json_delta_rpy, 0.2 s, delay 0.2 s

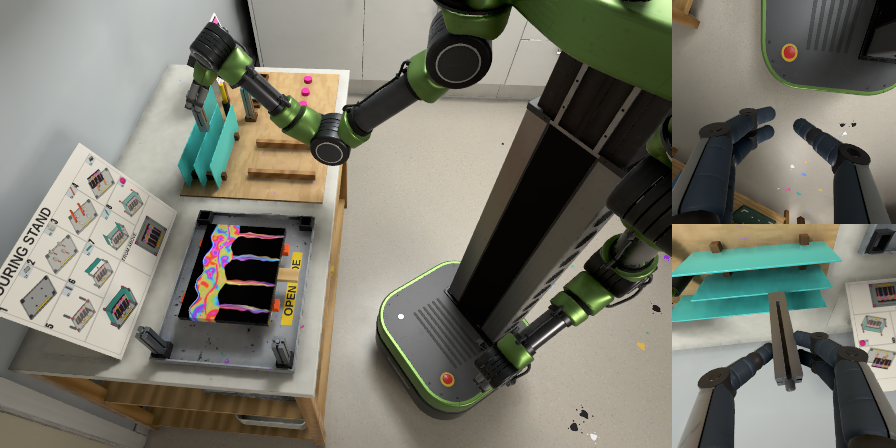R 517 -679 1040, 44 -25 -86, 56 83 5, 17, tips 0 -16 144, 12 17 146, -12 18 146. L 147 223 532, 4 0 -100, -100 0 -4, 20, tips 0 19 145, 12 -18 146, -12 -18 146. Base. Camera 652 291 1748, -28 -50 -82, -86 52 -2

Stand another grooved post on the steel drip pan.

{"right": {"position": {"x": 23.8, "y": 41.8, "z": -7.1}, "grip": 0.02}}
